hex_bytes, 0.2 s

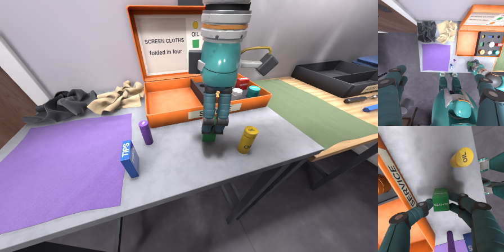R 45 174 210, 0 100 1, -3 1 -100, 26, tips 0 -22 146, 12 21 147, -12 22 146. L -240 -242 241, 0 100 0, 97 0 26, 126, tips 0 75 145, 12 -74 147, -12 -74 147. Base. Head -15 42. Camera 227, 0 67 74, 100 0 0

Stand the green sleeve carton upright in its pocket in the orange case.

800800800800800800EA3800800800800800800800800800800800800800800800000800800800800800800800800800800800800800800
